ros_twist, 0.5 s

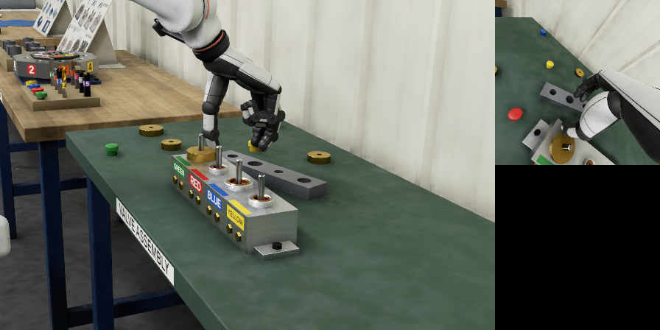R 510 -380 929, -1 2 -100, 98 -21 -1, 74, tips 32 21 176, 34 116 178, 9 117 178, -14 57 94, -30 55 85. Base. Camera -372 -1202 1275, 71 64 -31, 68 -73 3

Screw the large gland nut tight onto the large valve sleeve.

twist: {linear: {x: -0.118, y: 0.021, z: 0.005}, angular: {x: -0.01, y: -0.01, z: 0.13}}
gripper: {position: 0.083}
thumb: {thumb_x: -0.013, thumb_y: -0.013, thumb_z: 0.000}
index: {index_x: 0.000, index_y: 0.000, index_z: 0.000}
middle: {middle_x: 0.000, middle_y: 0.000, middle_z: 0.000}
ring: {ring_x: 0.000, ring_y: 0.000, ring_z: 0.000}
little: {little_x: 0.000, little_y: 0.000, little_z: 0.000}
cmd_vel: {linear: {x: 0.001, y: -0.001}, angular: {z: -0.001}}
